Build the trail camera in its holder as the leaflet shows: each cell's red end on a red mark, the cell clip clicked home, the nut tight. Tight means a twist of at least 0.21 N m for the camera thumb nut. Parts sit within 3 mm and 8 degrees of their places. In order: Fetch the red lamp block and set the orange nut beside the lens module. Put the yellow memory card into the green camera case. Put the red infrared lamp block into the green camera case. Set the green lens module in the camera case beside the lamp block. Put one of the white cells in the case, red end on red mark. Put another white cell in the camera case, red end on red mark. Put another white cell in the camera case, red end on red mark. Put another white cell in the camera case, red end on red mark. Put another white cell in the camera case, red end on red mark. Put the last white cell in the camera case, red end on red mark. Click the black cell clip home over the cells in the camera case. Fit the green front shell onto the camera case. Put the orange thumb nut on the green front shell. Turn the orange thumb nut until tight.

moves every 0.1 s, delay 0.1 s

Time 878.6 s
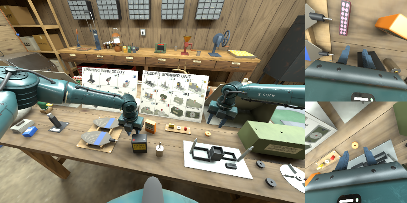C537 R584615345500600500586500449046e616531283 L473624336500600500598500478038e417532304 E500537

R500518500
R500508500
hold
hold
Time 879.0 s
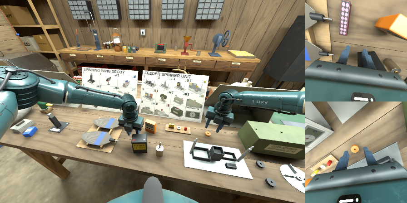C537 R584622345500600500586500449046e615535285 L473624336500600500598500478038e418532304 E500537

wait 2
L500495500
L500491502
L496492513
L492496526
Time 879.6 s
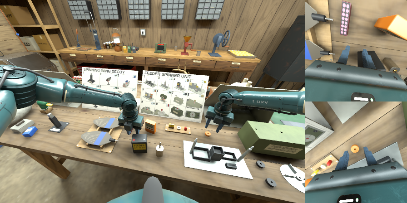C537 R584622345500600500586500449046e615535285 L473622336500600500598500478038e417531304 E500537

L490499536
L489500541
L489502538500499500500e513510505
L491505530e513508504
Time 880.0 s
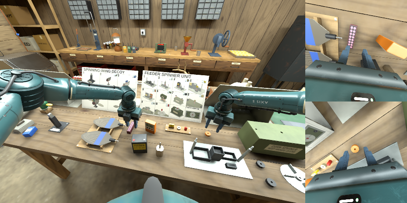C537 R584622345500600500586500449046e615535285 L469621351500600500598500478038e419535305 E500537

L495508517
L499509506
L500506501
hold
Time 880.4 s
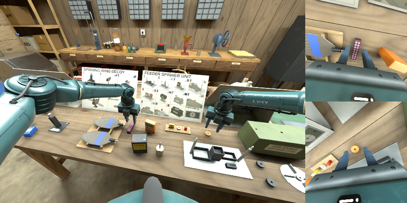C537 R584622345500600500586500449046e615535284 L466624359500600500598500479038e424539306 E500537

hold
L500500500
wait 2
R498506499 L500506500
R496512498500501500500 L501512499
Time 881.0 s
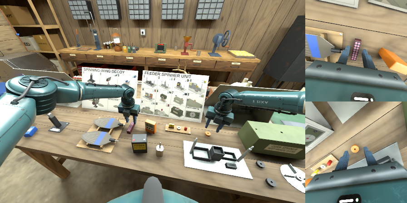C537 R584622345500600500586500449046e615535285 L466624359500600500598500479038e424539306 E500537

R494518498 L501514499
R494521498500501500500 L500512500
R496519499 L500507500
R499514499 L500502500
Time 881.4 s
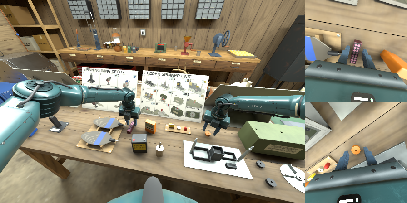C537 R581629344500600500585500448046e613538286 L466630359500600500598500479038e425542307 E500537

R500508499
hold
hold
L500500500500501499472
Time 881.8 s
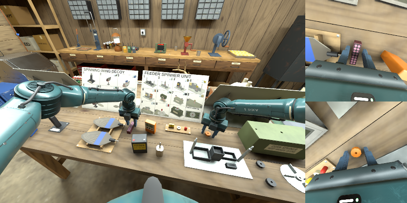C537 R581633344500600500585500448046e613540287 L466630359500600500598500479038e425543307 E500537

hold
L500500500500500500500
hold
hold
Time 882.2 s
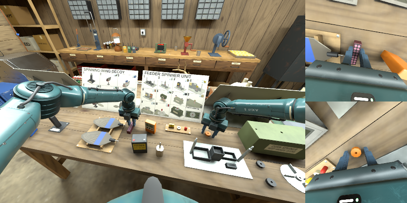C537 R581633343500600500585500448046e613540287 L466630359500600500598500478021e424543306 E500537

hold
R500500500500500500472
hold
hold
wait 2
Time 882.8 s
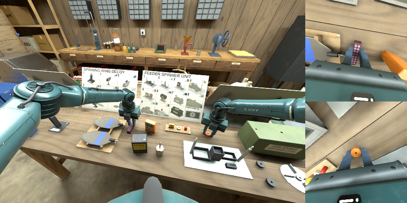C537 R581633343500600500585500448028e613540287 L466630359500600500598500478021e425543306 E500537

hold
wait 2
R500493500 L500494500
R500485500 L500486500
R500472500 L499474500
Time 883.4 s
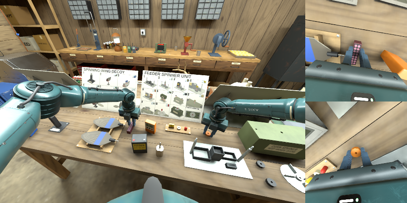C537 R581632343500600500585500448028e613539287 L466629359500600500598500478021e424542306 E500537

R500460500e505480493 L499462500e493476497
R500450501e505476491 L499452499e493470496
R500445500e505477490 L499447499
R498444497 L499446497500500501500
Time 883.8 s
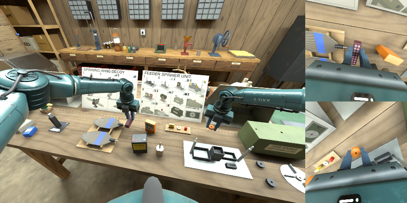C537 R581615344500600501585500448028e616532283 L466613359501600501598500478021e421533305 E500537

R495444494499500500500 L496447494
R490446487 L490450485
R484448479 L484453475e475471481
R480450473 L479458467
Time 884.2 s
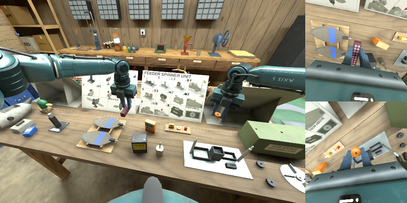C537 R579590341500600500585500448028e618523278 L464590355500600501598500478021e415521301 E500537

R477451470e501479487 L475462462
R476453469e499479489 L474465460499499501500
R477454470e498481491 L474465459
R480459473e497484493 L475465459
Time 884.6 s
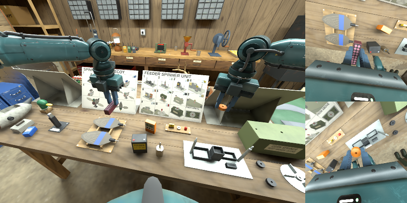C537 R569568328500600500585500448028e619514272 L455572339500600501598500478021e401511288 E500537

R482466477e495485495 L476466461
R487476484 L478470465
R492485491 L481475471
R497494496 L487482480
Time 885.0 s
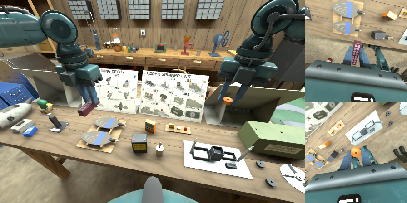C537 R562553318500600500585500448028e618508269 L445557322500600501598500478021e389507274 E500537

L493489488
L497496494
hold
hold
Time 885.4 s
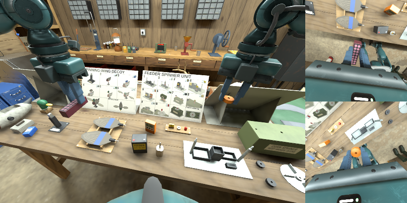C537 R561551317500600500585500448028e617507269 L441552315500600500598500478021e385507268 E500537

L500500501
hold
hold
L500500500501500500500
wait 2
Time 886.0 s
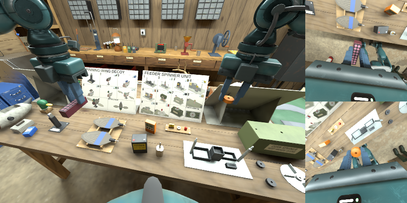C537 R561552317500600500585500447028e617507269 L441552316500600500598500478021e385507268 E500537

B500500501
B500503506
B499507515
B499512525
